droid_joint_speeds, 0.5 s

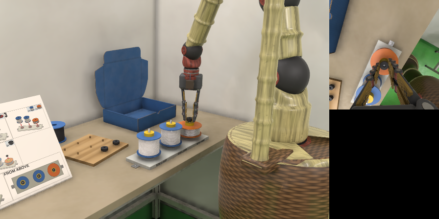R joints 11 14 30 105 1 30 -140, 510 -88 110, -1 1 -100, -78 -62 0, 26. Torso joints 247. Base. Camera -512 947 596, 72 -63 -30, -66 -76 1

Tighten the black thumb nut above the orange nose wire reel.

[-0.01, -0.01, 0.01, 0.00, -0.02, 0.00, 2.10, 0.89, 0.000, 0.000, 0.000, 0.000]
